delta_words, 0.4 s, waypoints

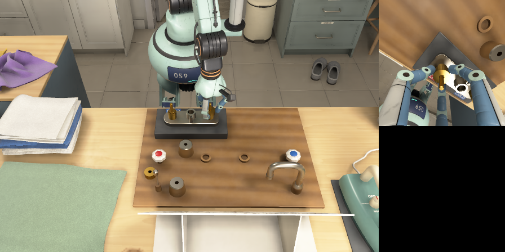R 46 791 813, 0 100 1, -99 0 -17, 32, tips 0 -24 147, 21 12 147, -21 12 147. Base. Camera 1738, -2 73 68, 100 3 0

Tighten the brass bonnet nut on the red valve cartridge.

R down 1 cw 10 close 18t500516492i479488487m520489488
